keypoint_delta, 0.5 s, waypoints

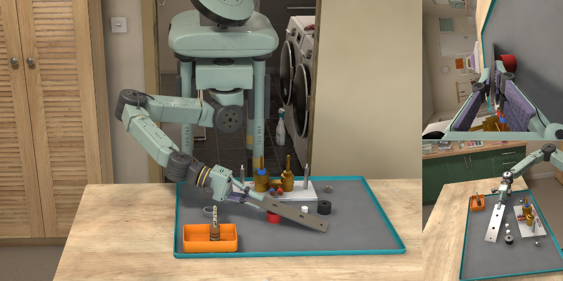R 126 817 1538, 91 27 -31, -26 96 8, 4. Base. Camera 879, 0 38 92, 100 0 0

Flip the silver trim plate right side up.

R500478500499506500501497499 B500500500
